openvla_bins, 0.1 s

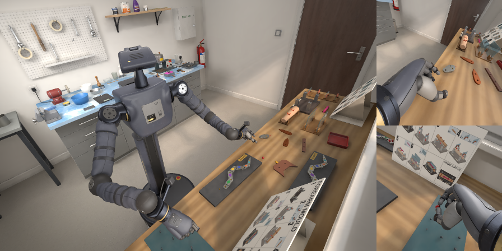R 8 390 711, 29 59 76, 80 28 -53, 1, tips 17 34 107, 19 55 108, 6 45 65, -10 42 58, -22 41 53. L 431 83 1179, 82 52 25, -11 56 -82, 32, tips 15 -14 125, 15 -79 126, 7 -43 74, -10 -40 66, -21 -39 60. Base. Camera 824, -9 -82 -56

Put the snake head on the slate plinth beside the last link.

128 128 128 128 128 128 0 128 128 128 128 128 128 128 128 128 128 128 128 128 128 128 139 123 136 127 113 125 84 128 128 128 128 128 128 128 128 128 128 128 128 128 128 128 128 128 128
